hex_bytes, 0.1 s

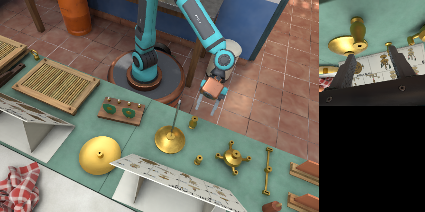R 260 776 541, -25 77 -59, 92 0 -40, 58. Camera 890, 6 81 58, 100 -8 0

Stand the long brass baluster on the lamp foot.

81C7BD82080080080078A
